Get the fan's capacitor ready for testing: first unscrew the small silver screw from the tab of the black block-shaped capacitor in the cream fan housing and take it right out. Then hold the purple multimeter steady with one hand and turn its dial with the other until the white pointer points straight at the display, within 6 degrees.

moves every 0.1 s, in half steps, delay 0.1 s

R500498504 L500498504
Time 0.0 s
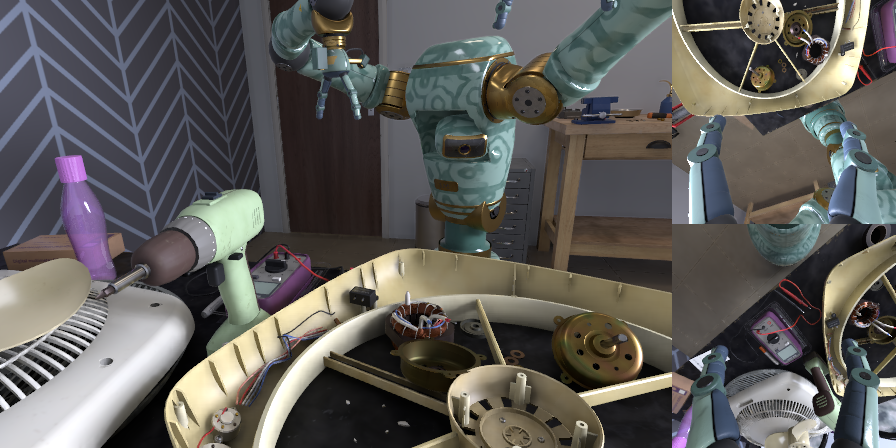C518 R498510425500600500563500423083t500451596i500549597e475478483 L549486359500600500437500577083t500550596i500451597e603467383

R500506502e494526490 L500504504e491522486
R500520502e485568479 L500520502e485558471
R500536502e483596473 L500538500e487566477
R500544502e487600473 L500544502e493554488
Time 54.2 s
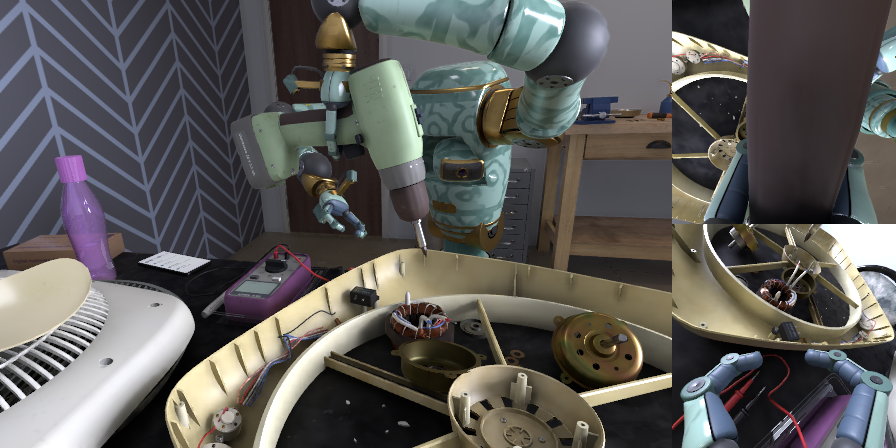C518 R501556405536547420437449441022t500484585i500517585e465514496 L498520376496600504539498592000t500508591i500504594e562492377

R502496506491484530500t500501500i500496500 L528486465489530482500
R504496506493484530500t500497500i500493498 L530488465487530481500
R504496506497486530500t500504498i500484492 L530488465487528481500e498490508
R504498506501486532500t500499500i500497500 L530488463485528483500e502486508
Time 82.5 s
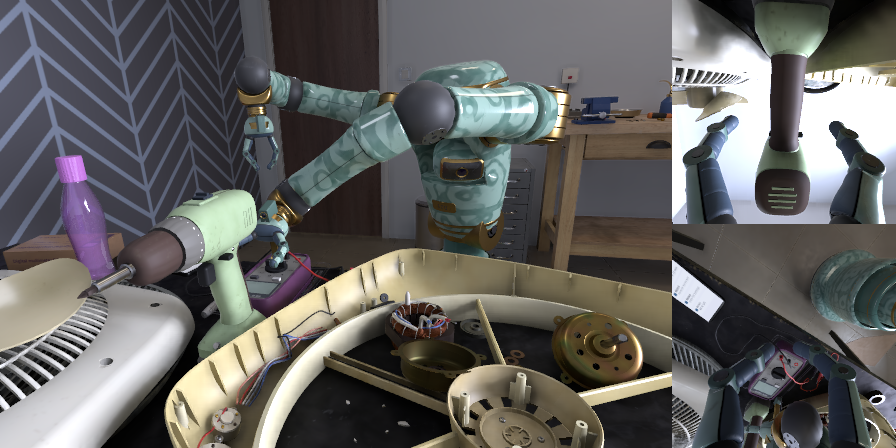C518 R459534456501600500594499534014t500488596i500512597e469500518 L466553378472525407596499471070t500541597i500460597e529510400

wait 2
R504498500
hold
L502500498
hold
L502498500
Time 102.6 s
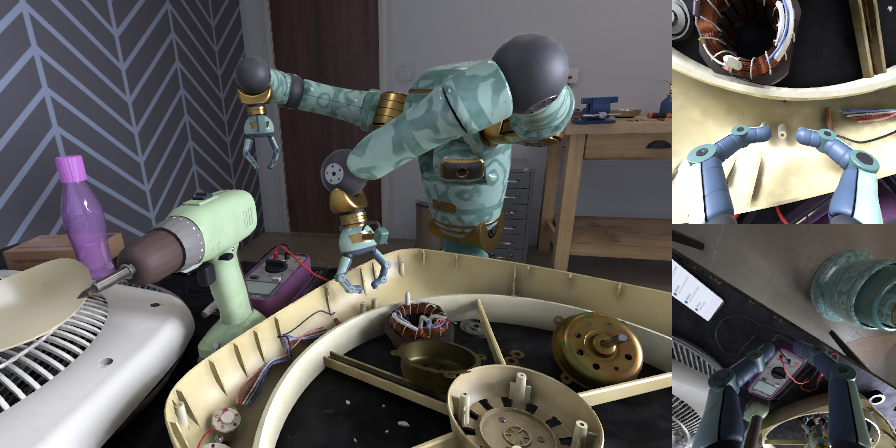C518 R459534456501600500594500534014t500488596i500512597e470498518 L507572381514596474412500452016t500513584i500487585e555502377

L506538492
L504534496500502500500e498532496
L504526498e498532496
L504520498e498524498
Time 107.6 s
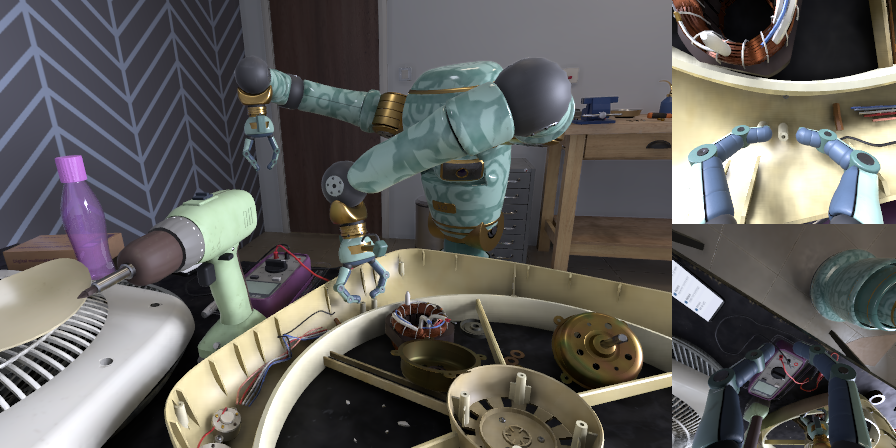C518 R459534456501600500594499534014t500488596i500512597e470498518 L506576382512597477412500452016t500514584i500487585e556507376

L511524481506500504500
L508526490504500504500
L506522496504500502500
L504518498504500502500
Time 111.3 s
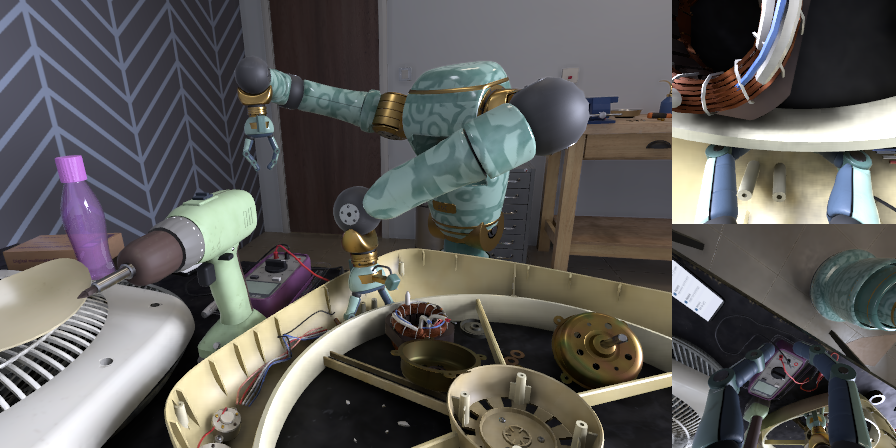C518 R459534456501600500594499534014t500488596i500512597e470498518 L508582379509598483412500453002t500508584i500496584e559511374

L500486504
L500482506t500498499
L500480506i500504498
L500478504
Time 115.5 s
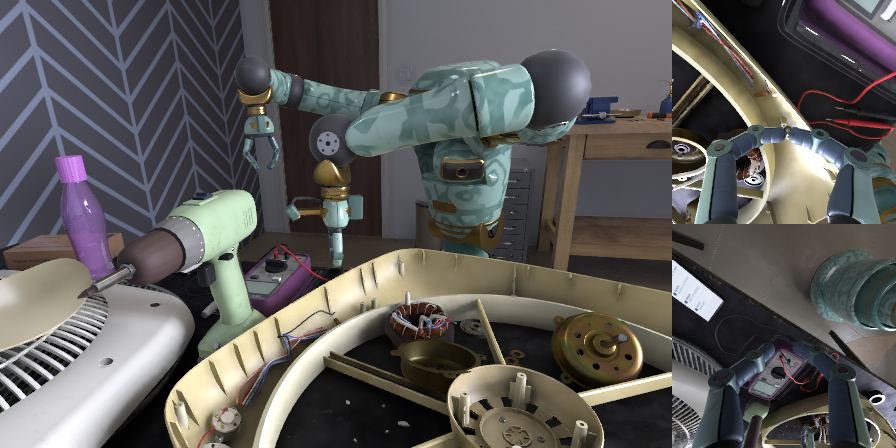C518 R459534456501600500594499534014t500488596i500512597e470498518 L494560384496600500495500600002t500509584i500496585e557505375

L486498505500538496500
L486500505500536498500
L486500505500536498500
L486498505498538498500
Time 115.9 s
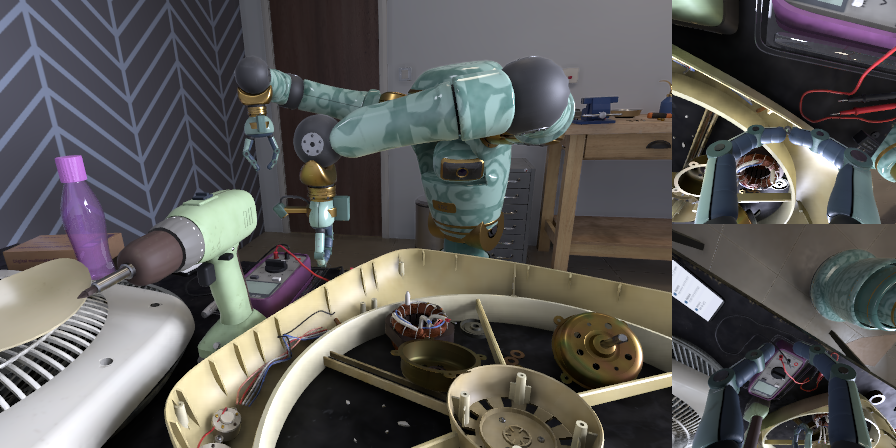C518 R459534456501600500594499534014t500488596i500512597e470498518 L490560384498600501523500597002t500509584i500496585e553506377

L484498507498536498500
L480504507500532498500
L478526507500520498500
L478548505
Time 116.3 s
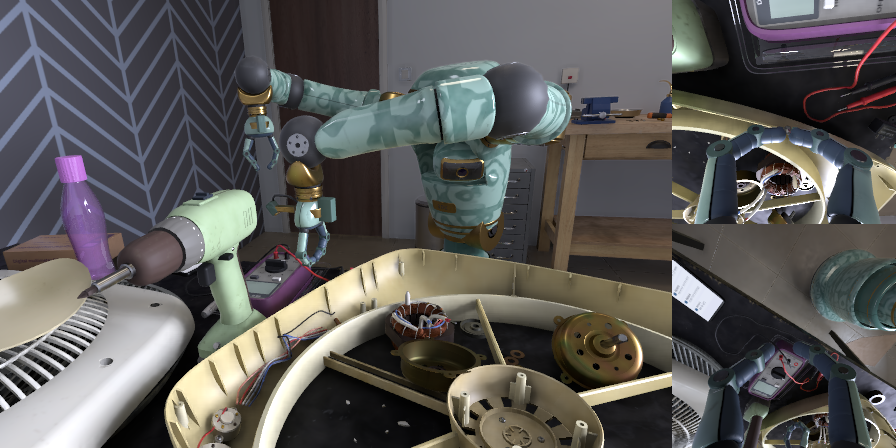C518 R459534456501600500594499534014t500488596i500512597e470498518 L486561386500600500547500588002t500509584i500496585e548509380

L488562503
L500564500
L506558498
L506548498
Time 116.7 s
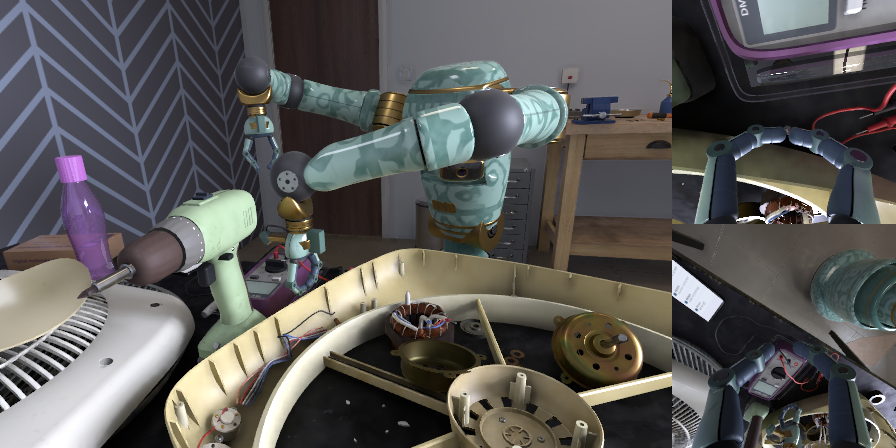C518 R459534456501600500594499534014t500488596i500512597e470498518 L483574386501600500548500588002t500509584i500496585e545516382

L504536500
L504528500
L504520500
L502514500
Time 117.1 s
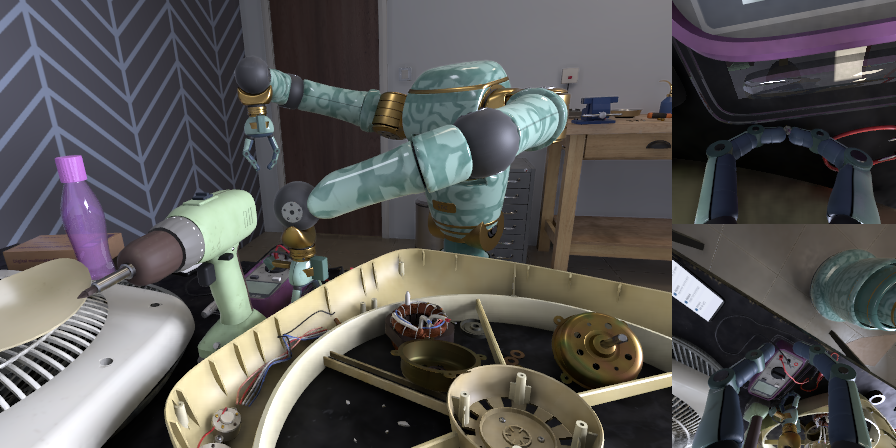C518 R459534456501600500594499534014t500488596i500512597e470498518 L484582386501600500548500588002t500509584i500496585e544520383

L502506500
hold
hold
L504500502t500498499i500502499
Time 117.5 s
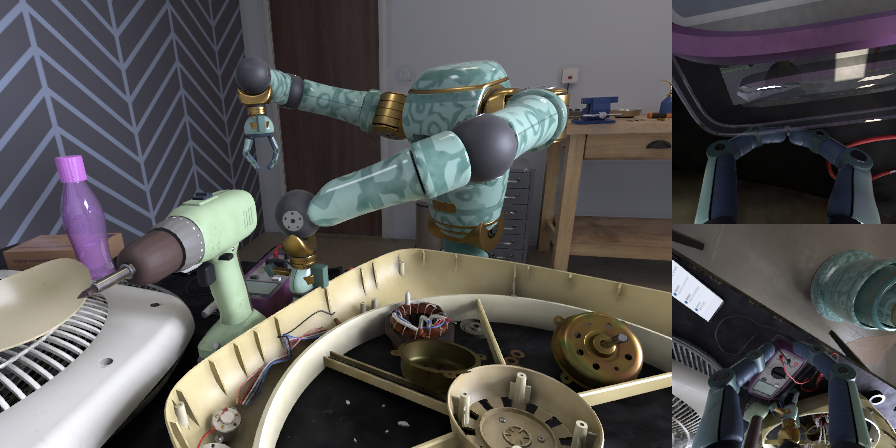C518 R459534456501600500594499534014t500488596i500512597e470498518 L484584386501600500548500588002t500509584i500496585e544521383

Lt500500499i500501500
Lt500502500i500498500
Lt500505500i500495500
Li500493500
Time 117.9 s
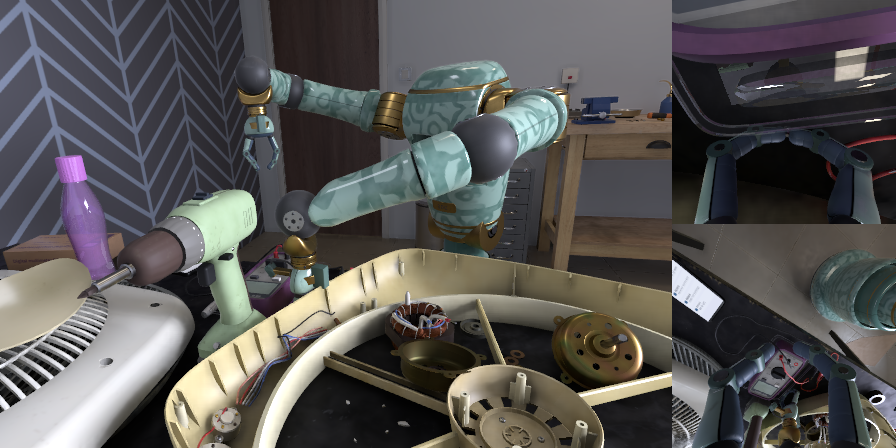C518 R459534456501600500594499534014t500488596i500512597e470498518 L484584386501600500548500588003t500509584i500496585e544521383

L502498500t500501500
hold
hold
Li500499500
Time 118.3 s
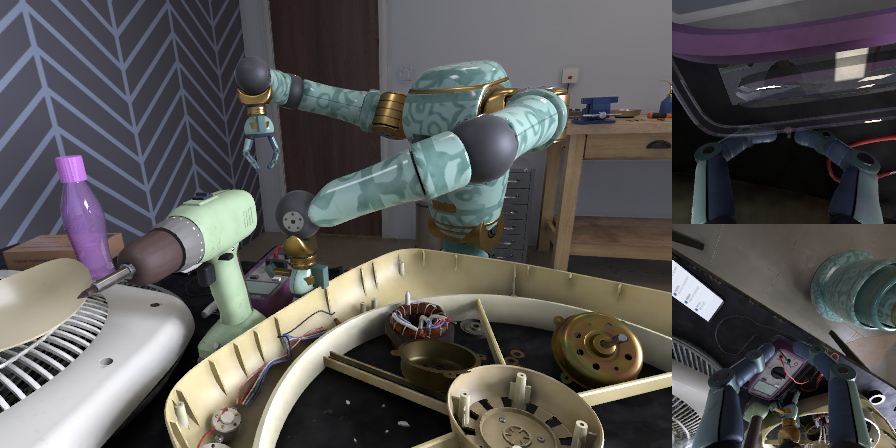C518 R459534456501600500594499534014t500488596i500512597e470498518 L484584386501600500548500588012t500511584i500489585e544521383

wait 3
L502492502
L504482502
L504470500e502482498
L502458500e500470500
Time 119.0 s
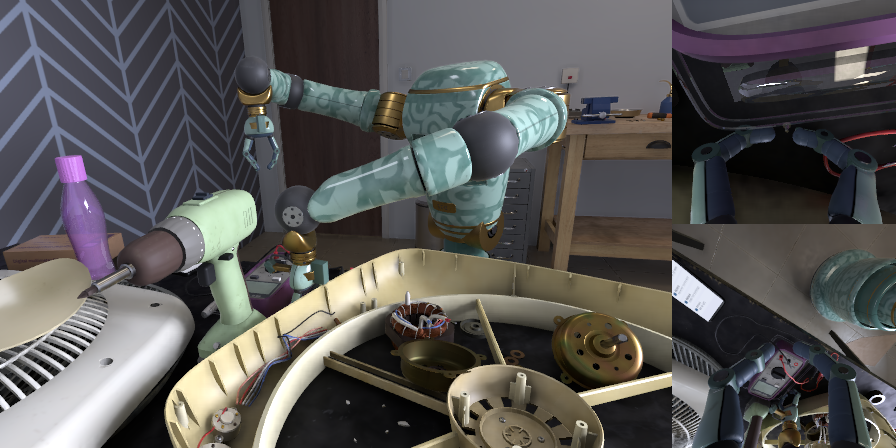C518 R459534456501600500594499534014t500488596i500512597e470498518 L484581386501600500548500588012t500511584i500489585e544518382

L502446504e504472498
L504438506e504470498
L504448506
hold
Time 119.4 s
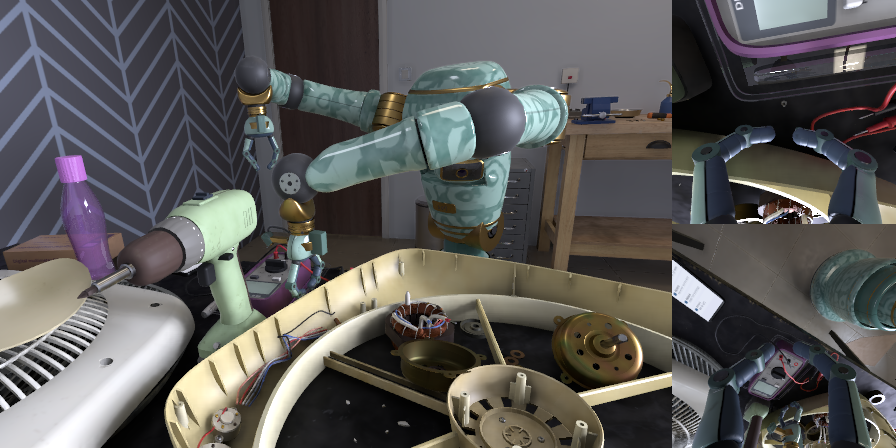C518 R459534456501600500594500534014t500488596i500512597e470498518 L484569387501600500548500588012t500511584i500489585e545511382

L502494502
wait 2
L504498500t500502502i500499502
Lt500509509i500491508
Lt500522513i500477513
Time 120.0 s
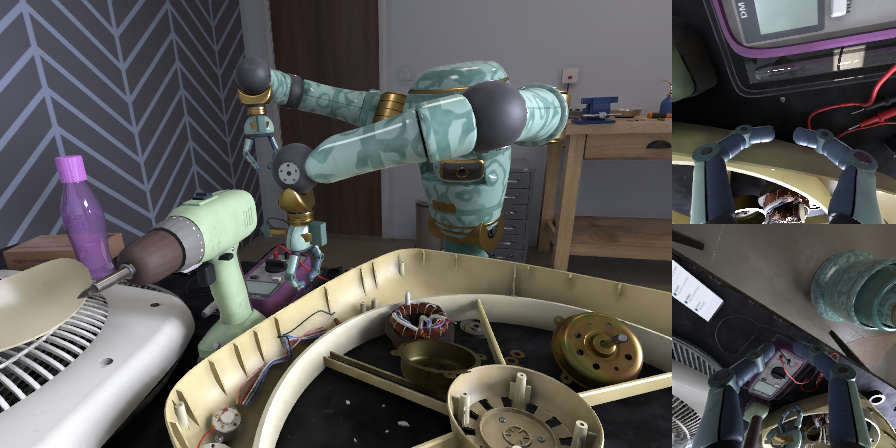C518 R459534456501600500594499534014t500488596i500512597e470498518 L484568387501600500548500588016t500514587i500487587e546511382

Lt500533510i500467510
Lt500527505i500470505
Lt500519500
hold
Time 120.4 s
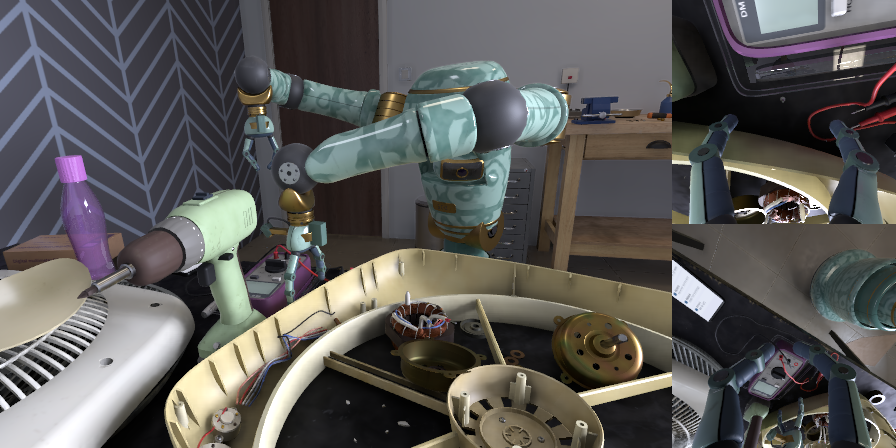C518 R459534456501600500594499534014t500488596i500512597e470498518 L484568387501600500548500588083t500546597i500453598e546511382

Lt500503499i500498499
hold
L502492508498492502500t500491500i500512500
L501484524496476506500t500488500i500511500
L504478534494466510500i500511499
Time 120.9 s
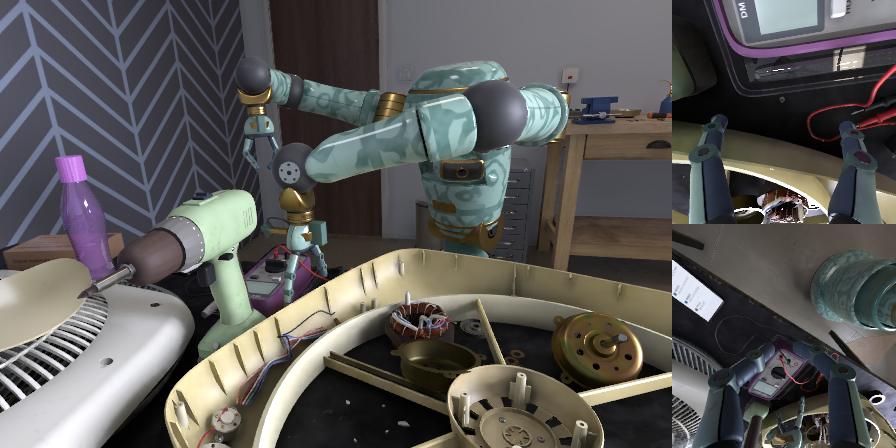C518 R459534456501600500594499534014t500488596i500512597e470498518 L484567388499600499544501590078t500545597i500457598e546510382

L506476536492464510500t500491499i500509499
L508478536492464510500t500494499i500510499
L514480537494464510500t500494500i500512500
L522484535494464508500t500495500i500512500
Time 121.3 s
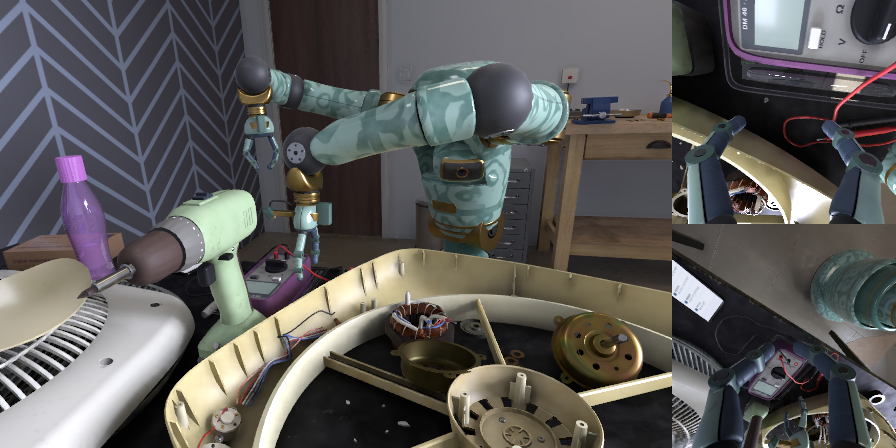C518 R459534456501600500594499534014t500488596i500512597e470498518 L484563396493599493517509598054t500534596i500469597e547505381

L527490533492464508500t500494500i500511500
L531494529492464510500t500493500i500505500
L535496526494464510500t500492500i500504500
L537498526494464508500t500493500
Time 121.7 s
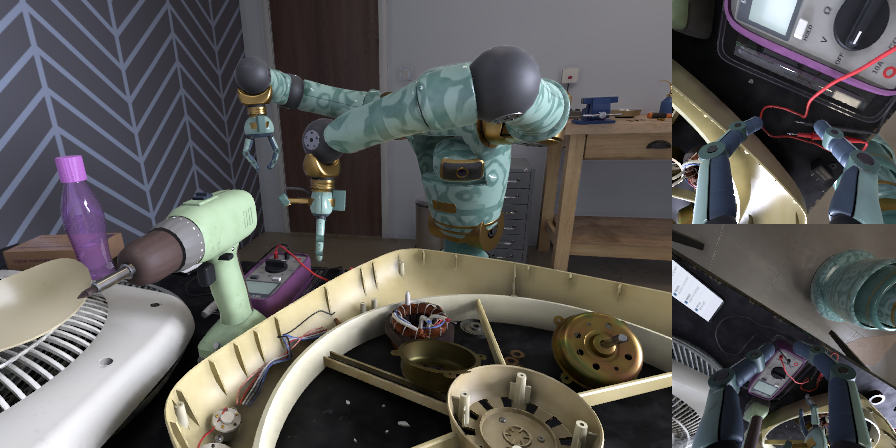C518 R459534456501600500594499534014t500488596i500512597e470498518 L490561403489598485490514598036t500527596i500479597e549501381

L537500526492464508500i500502500
L535500524492464510500t500499500
L535500524494464510500t500493498i500511497e496484508
L537500526494464508500t500499500i500501500e494486508
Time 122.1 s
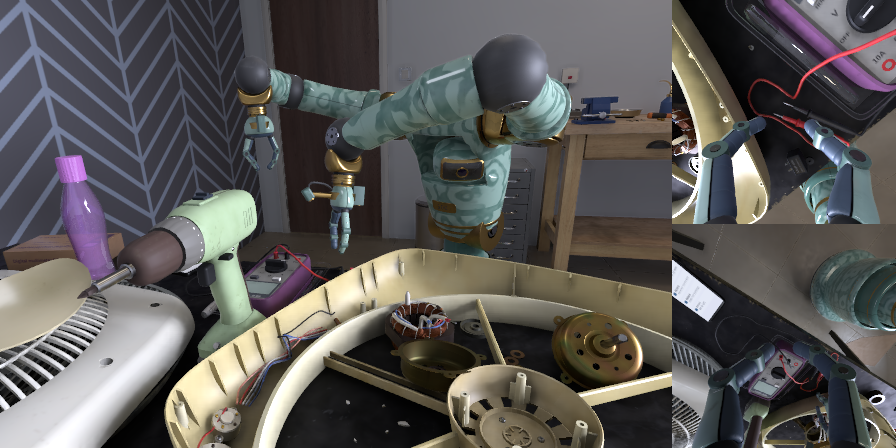C518 R459534456501600500594499534014t500488596i500512597e470498518 L498561408487596476463517591029t500521596i500481597e550498382

L537500526492464508500t500492498i500510497e492490508
L537502524492462510500t500501501i500495501
L535506522494462510500
L535514522494468508500
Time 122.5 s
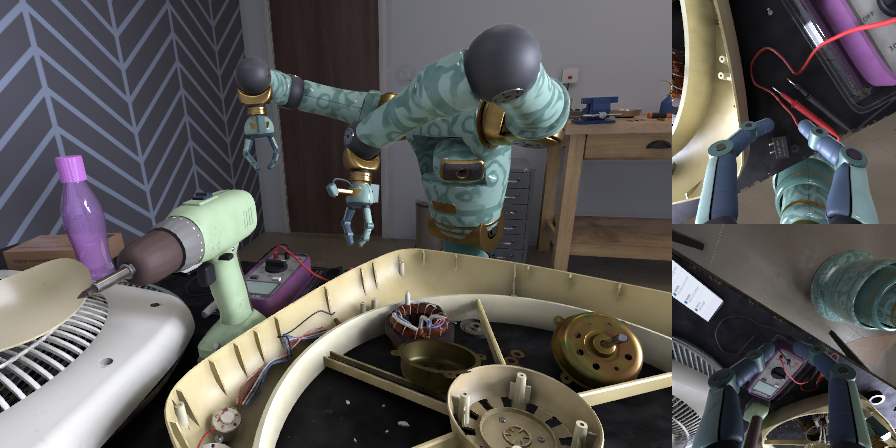C518 R459534456501600500594499534014t500488596i500512597e470498518 L505562413488594468438518576019t500516596i500487596e548496384

L535524520494474506500
L531532515496484504500
L522536507500492502500
L514528503
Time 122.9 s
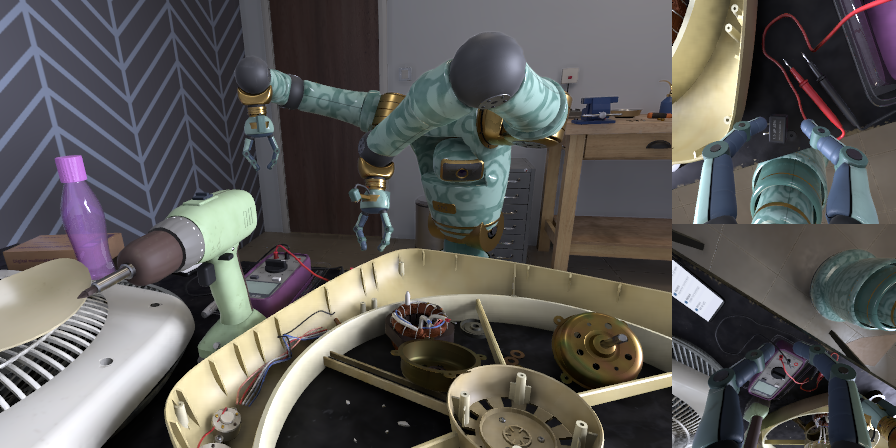C518 R459534456501600500594499534014t500488596i500512597e470498518 L512568417490592463426518564026t500519597i500482596e544500385

L508514502500500500500
hold
hold
hold
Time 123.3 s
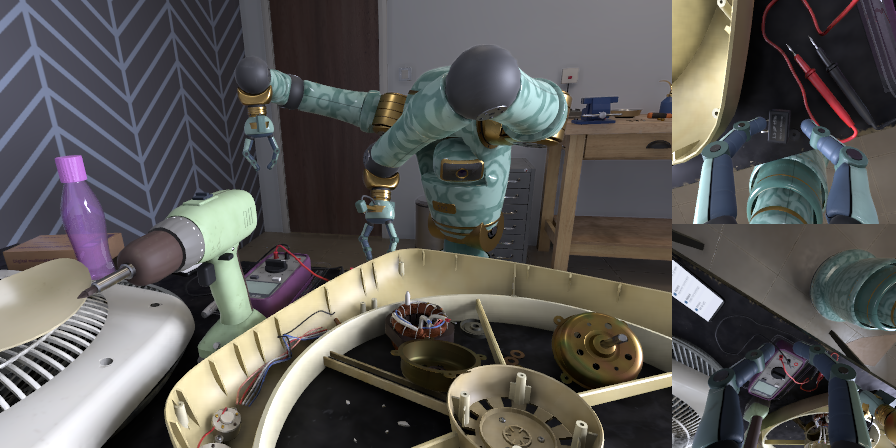C518 R459534456501600500594499534014t500488596i500512597e470498518 L513571418490592463425518564026t500519597i500482597e544501385

L504516496
L508532494
L510532494
L508526496
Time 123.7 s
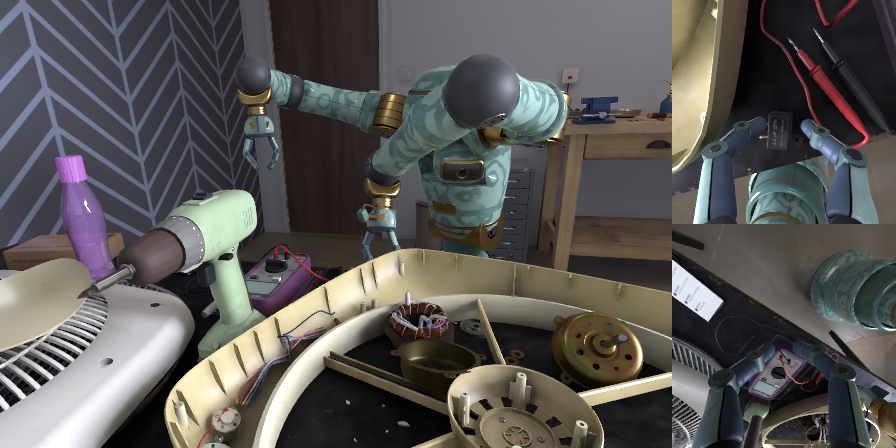C518 R459534456501600500594499534014t500488596i500512597e470498518 L514576416490592463425518564026t500519597i500482597e544505384

L506522496
L504514498
L504508498
hold
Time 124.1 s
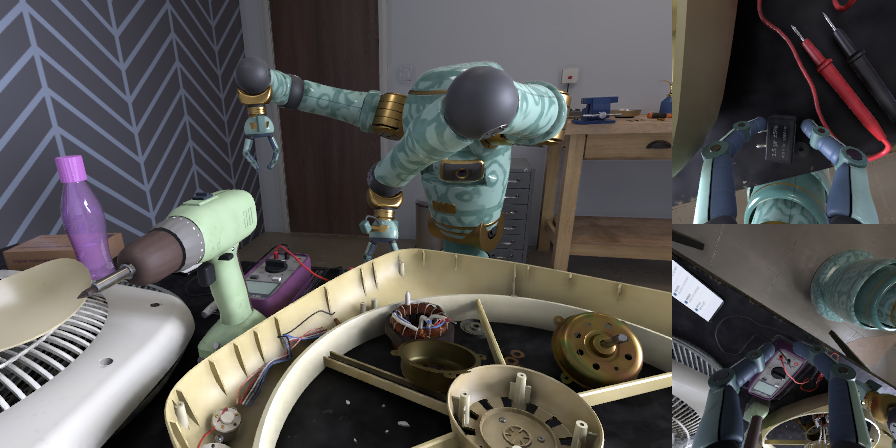C518 R459534456501600500594499534014t500488596i500512597e470498518 L514580416490592463425518564026t500519597i500482597e543507384

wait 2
Lt500495500i500504500
hold
Lt500495500i500504500
Lt500494500i500505500
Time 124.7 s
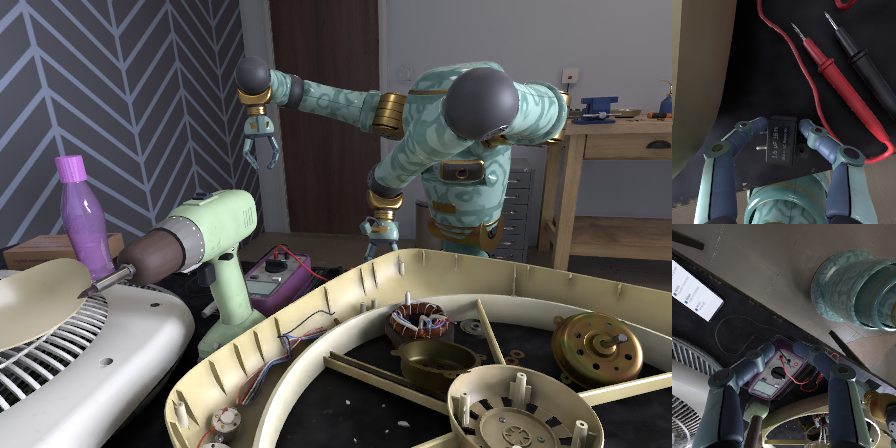C518 R459534456501600500594499534014t500488596i500512597e470498518 L514580416490592463425518564020t500515597i500484597e543507384

Lt500496499i500505499
Lt500492497i500512496
Lt500488494i500519491
Li500519491
Lt500487494i500520491
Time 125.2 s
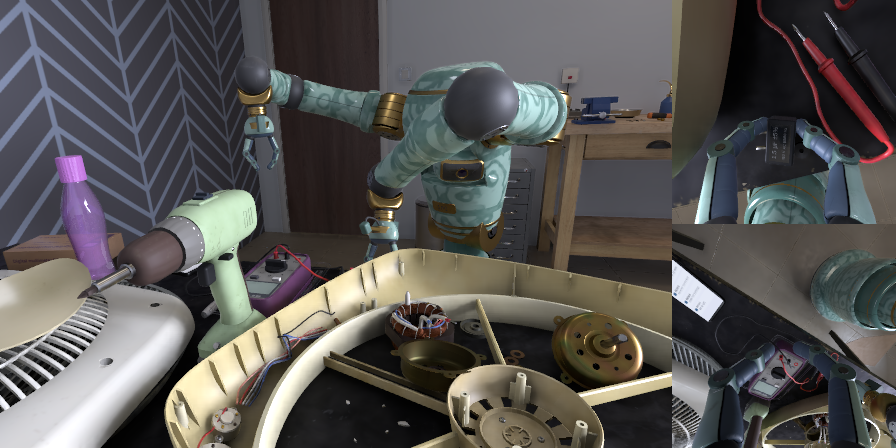C518 R459534456501600500594499534014t500488596i500512597e470498518 L514580416490592463425518564016t500513596i500485596e543507384

Li500519492
hold
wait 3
L502492502
L500484504
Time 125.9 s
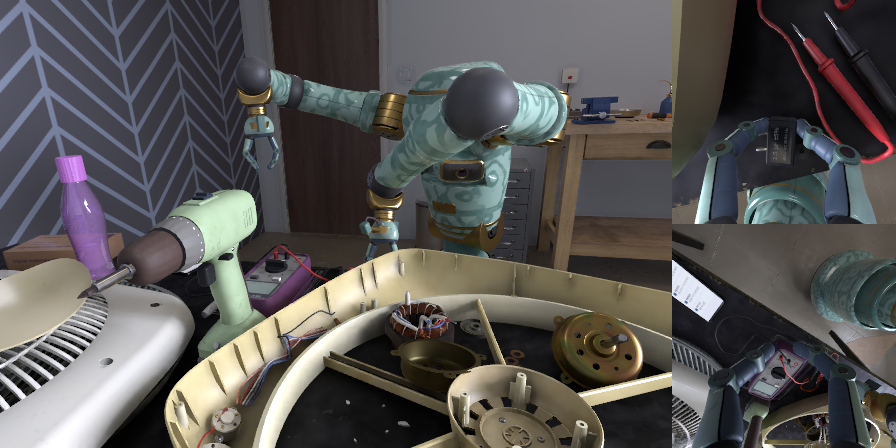C518 R459534456501600500594499534014t500488596i500512597e470498518 L514579416490592463425518564016t500513596i500486596e543507384

L498478504
L498476504
L498474504e500478506
L500476504
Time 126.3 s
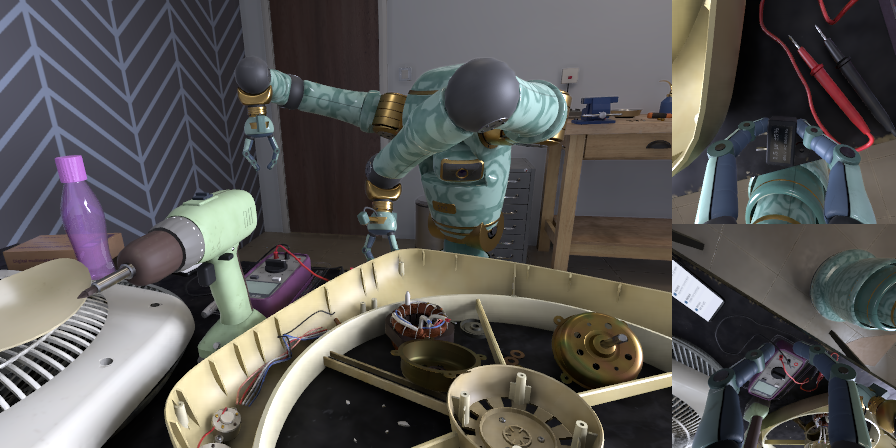C518 R459534456501600500594499534014t500488596i500512597e470499518 L513574417490592463425518564016t500513596i500486596e544503385

L500486504
hold
hold
hold
L502482500500514500500
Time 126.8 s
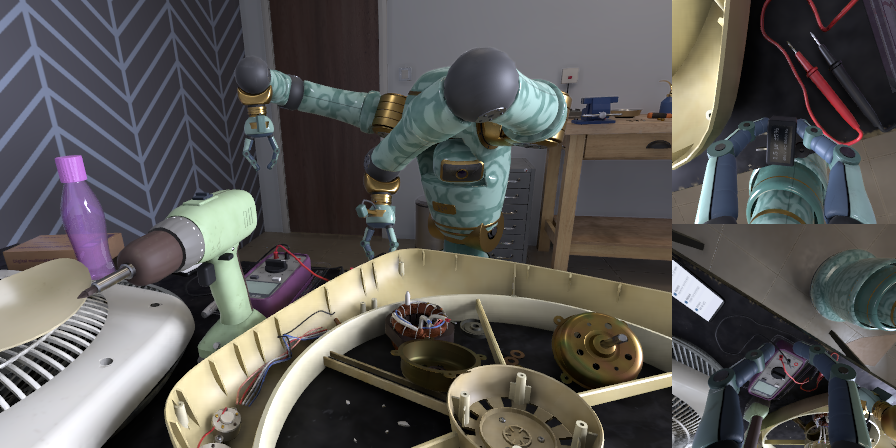C518 R459534456501600500594499534014t500488596i500512597e470499518 L513573417490592463425518564016t500513596i500486596e544502385

L502464500500530500500
L502456500500536502500
L502456500500534502500
L500458498500534500500
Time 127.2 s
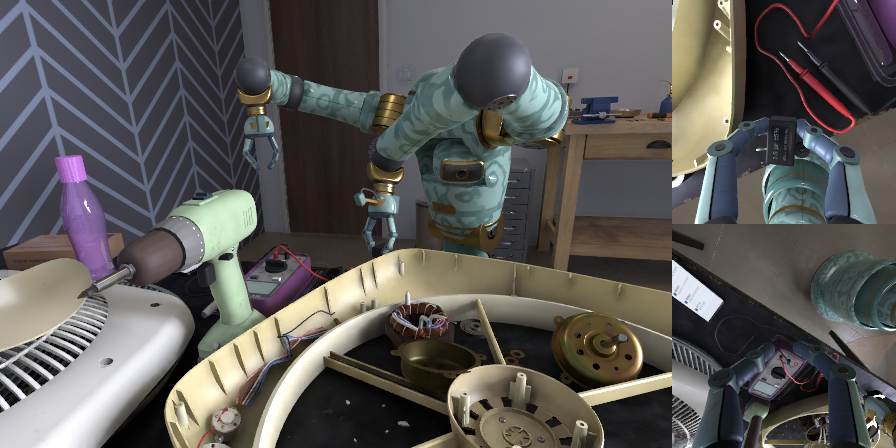C518 R459534456501600500594499534014t500488596i500512597e470499518 L513565417482592466440517578016t500513596i500486596e549496383

L500460496500536500500
L499462488500536500500
L499468478500534500500
L499478468500534500500e549492478
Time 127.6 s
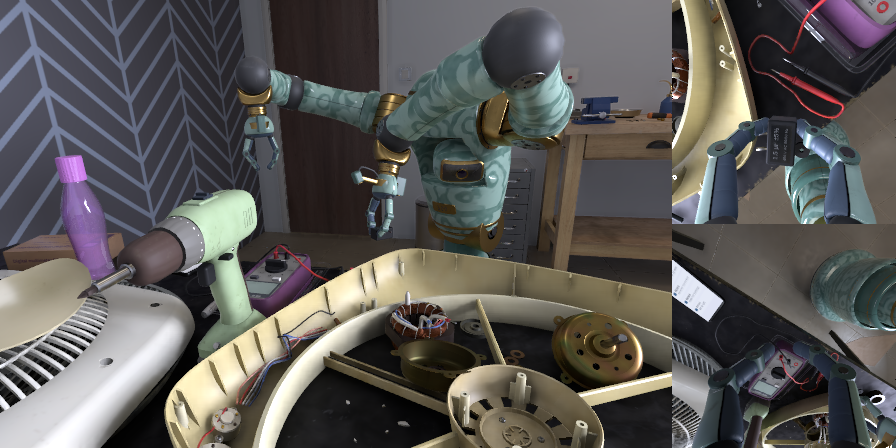C518 R459534456501600500594499534014t500488596i500512597e470499518 L512557415474592472463517591016t500513596i500486596e558491379

L500488462500536500500e551498478
L500496458500536500500
L498498458498534502500
L498498458498534502500
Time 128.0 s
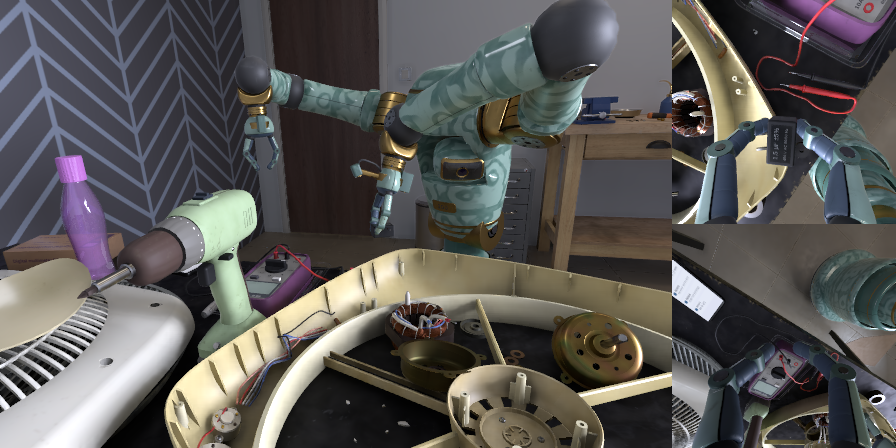C518 R459534456501600500594499534014t500488596i500512597e470498518 L511555406466592481492517598016t500513596i500486596e569492375

L498498458500536500500
L498500460500536500500
L498500460500536500500
L498502460500536500500
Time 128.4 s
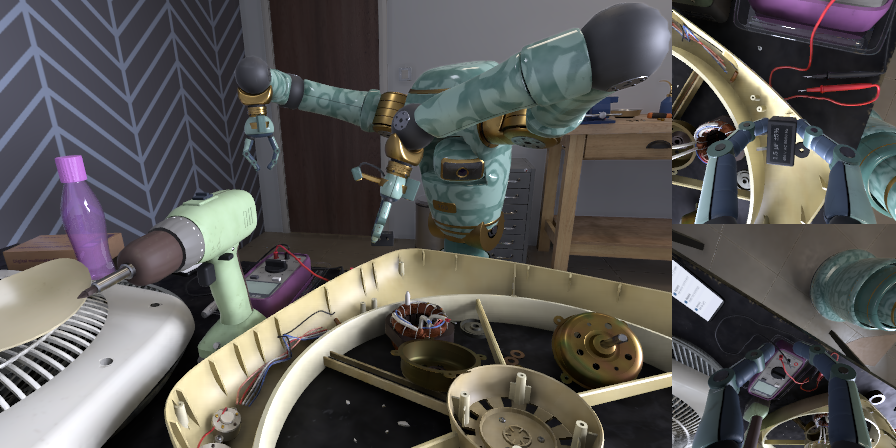C518 R459534456501600500594499534014t500488596i500512597e470498518 L510555398463592489515517597016t500513596i500486596e579496371

L498508460500534500500
L496514464498534500500
L495522468498534500500
L495530472500524500500
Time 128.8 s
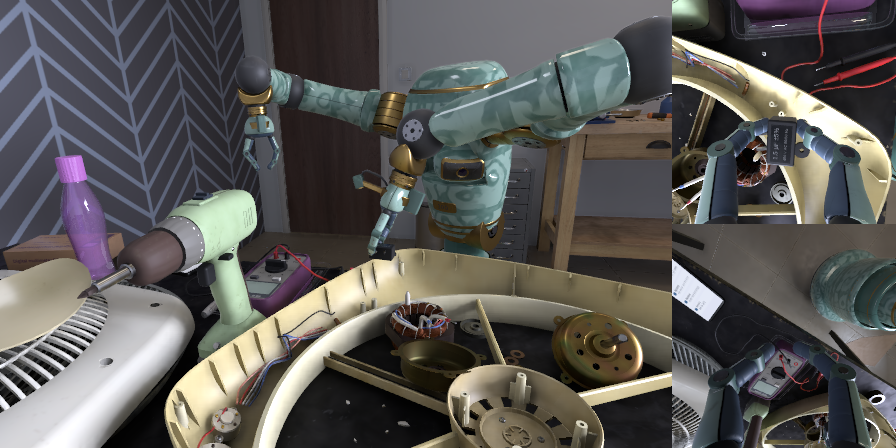C518 R459534456501600500594499534014t500488596i500512597e470498518 L509558389461592499540518590016t500513596i500486596e583500370

L495536474500510500500e494516496
L497532480e488512499
L497524486e490510498
L500512494
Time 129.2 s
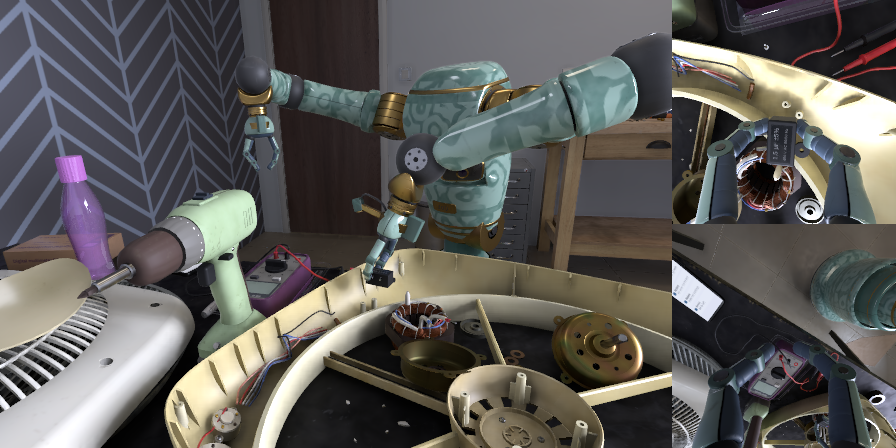C518 R459534456501600500594499534014t500488596i500512597e470498518 L508565384462592502547517587016t500513596i500486596e582503369

L500504500
hold
L502498502
hold
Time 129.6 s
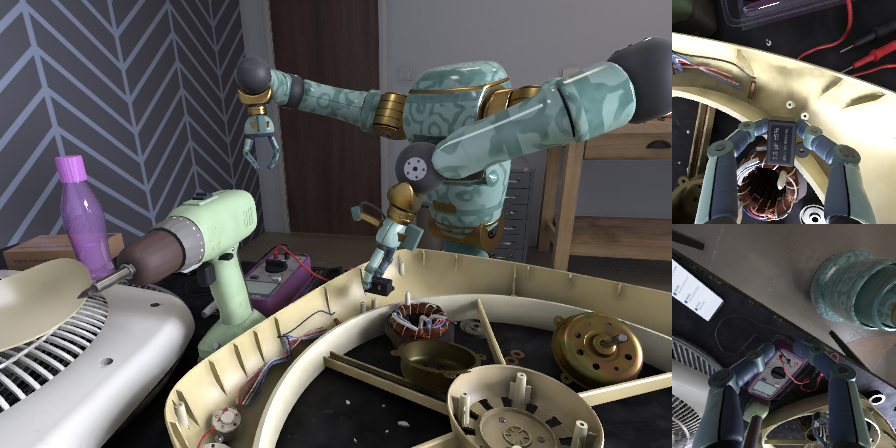C518 R459534456501600500594499534014t500488596i500512597e470498518 L508566384462592502547518587016t500513596i500486596e582503369

hold
hold
hold
L502498504
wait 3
L492502506
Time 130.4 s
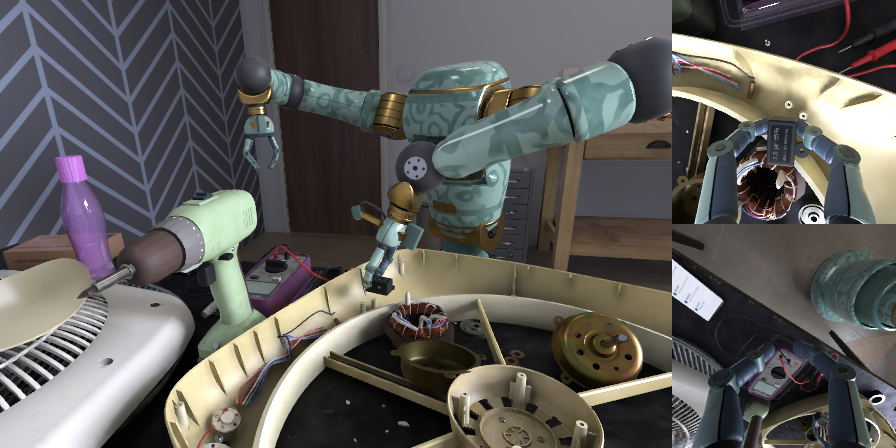C518 R459534456501600500594499534014t500488596i500512597e470498518 L508566384462592502547518587016t500513596i500486596e582503369

L482506511
L479508513
L479508513
L486510511
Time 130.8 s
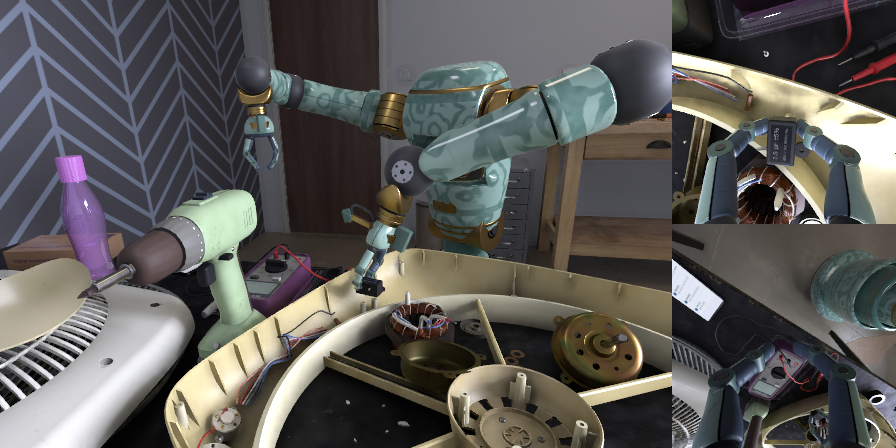C518 R459534456501600500594499534014t500488596i500512597e470498518 L503568386462592502547517587016t500513596i500486596e576504370

L492512506
L496512502
L500510502
hold
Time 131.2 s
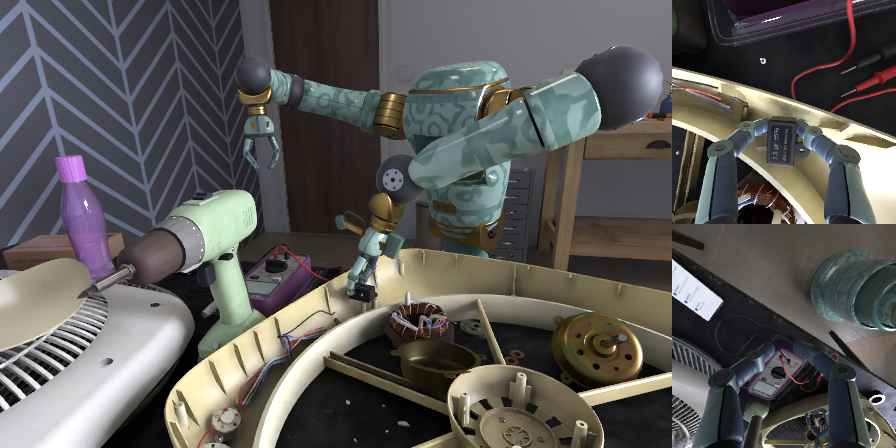C518 R459534456501600500594499534014t500488596i500512597e470498518 L502571387462592502547517587016t500513596i500486596e574505370

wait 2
L502500500
L502502500i500518493
L502502502
L502502502
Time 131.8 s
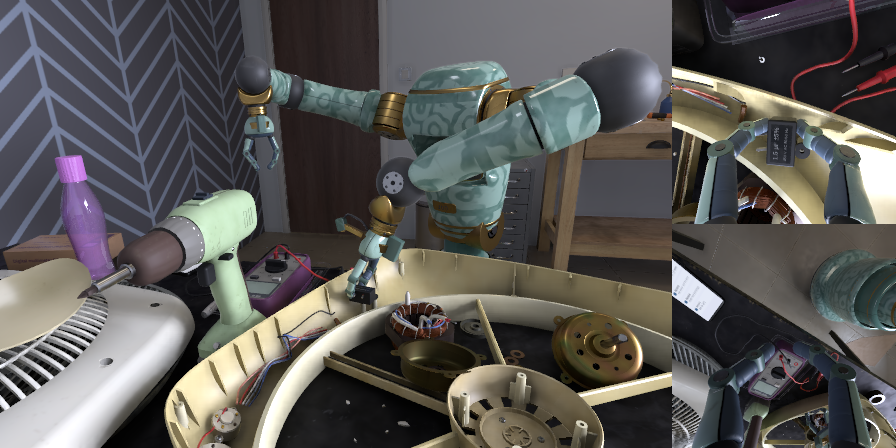C518 R459534456501600500594499534014t500488596i500512597e470498518 L502571387462592502547518587016t500513596i500486596e574505370

hold
hold
hold
Lt500493498i500510497
Lt500501500i500501500
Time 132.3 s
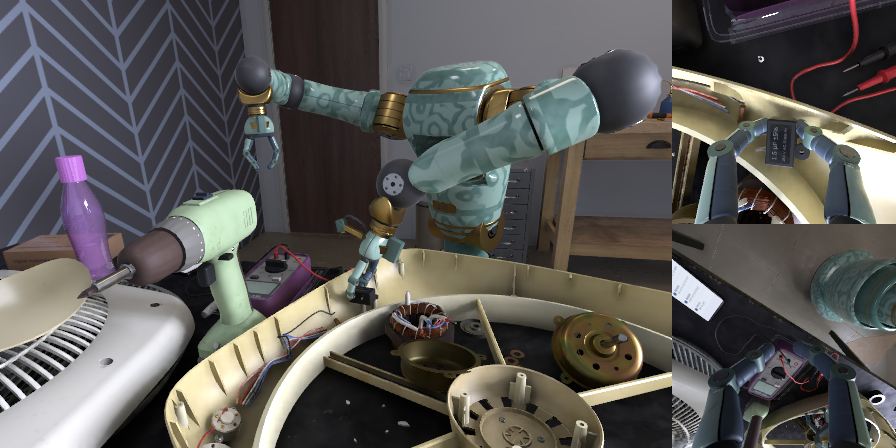C518 R459534456501600500594499534014t500488596i500512597e470498518 L502572387462592502547518587016t500513596i500486596e574505370

Lt500502500i500498500
Lt500503500i500497500
hold
hold
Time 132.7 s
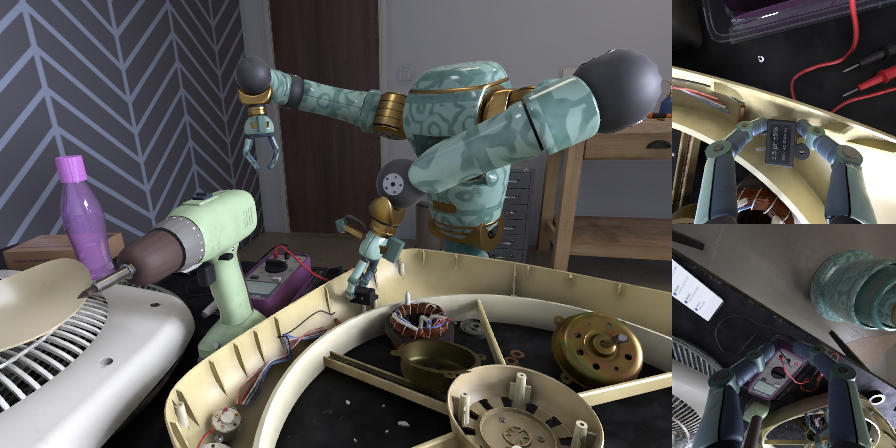C518 R459534456501600500594499534014t500488596i500512597e470498518 L502572387462592502547518587022t500515596i500483597e574505370

Lt500502500
Lt500502500
Lt500502500
hold
hold
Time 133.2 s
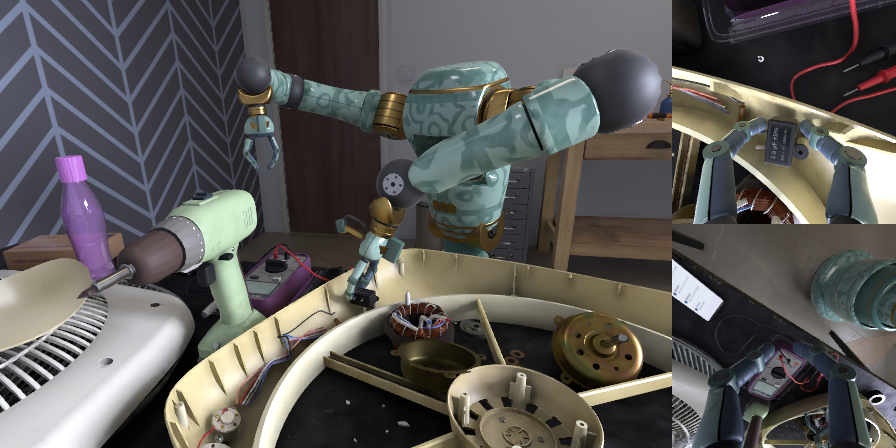C518 R459534456501600500594499534014t500488596i500512597e470498518 L502572387462592502547518587025t500518596i500482597e574505370

Lt500501500
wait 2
Rt500497501i500504501
Rt500481503i500519503
Rt500458497i500542497
Rt500449486i500553485
Rt500457481i500545480
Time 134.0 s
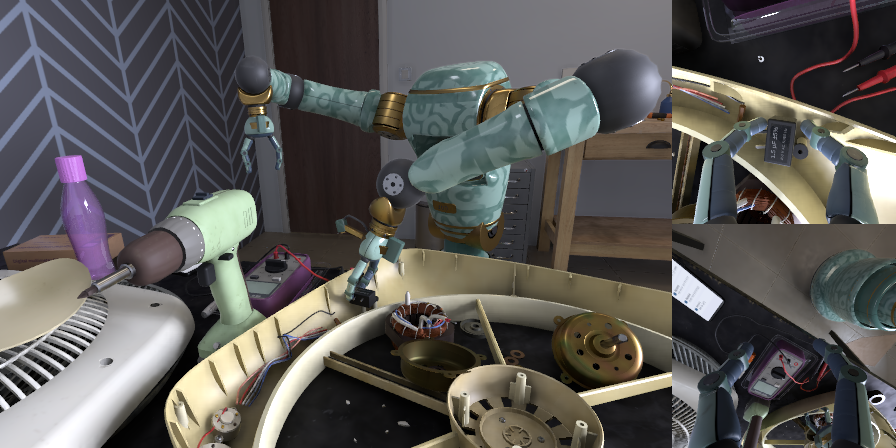C518 R459534456501600500594499534083t500451596i500546597e470498518 L502572387462592502547518587025t500518596i500482597e574505370

Rt500476483
hold
Lt500501500
hold
